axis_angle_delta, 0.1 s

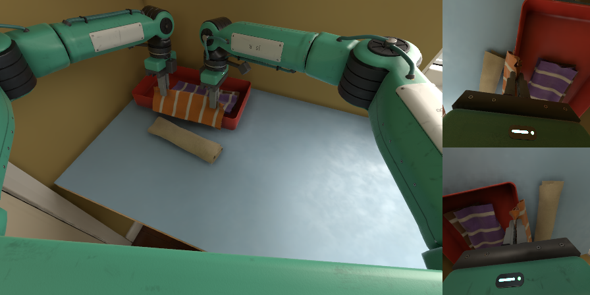R 651 68 90, -19 5 -98, -94 27 19, 4. L 697 240 92, -19 6 -98, 94 -26 -20, 6. Base. Head 4 54. Camera 129 7 573, 58 4 -81, 7 -100 0

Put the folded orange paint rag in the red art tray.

right position: 1.7 -0.5 -0.6; rotation: 0.75 0.65 0.09 0.5
left position: 1.6 -0.6 -0.7; rotation: 0.71 0.70 0.03 0.3; gripper: 0.5
base: 0.0 0.0 0.0
